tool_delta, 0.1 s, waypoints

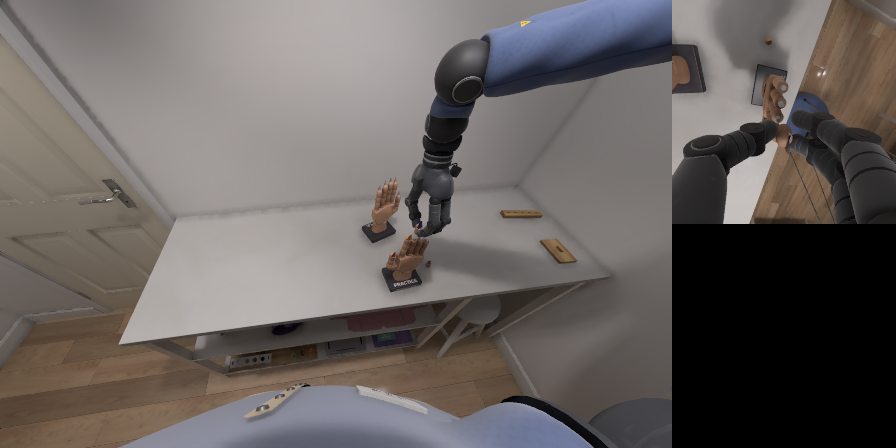R 232 461 406, 4 98 -18, 39 -18 -90, 13, tips 0 -18 177, 15 17 178, -15 17 178. Base. Camera 1607, 0 75 67, 100 0 0

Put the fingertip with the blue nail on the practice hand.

R500498511508502495497t500501499i500500500m500497499 B500500500
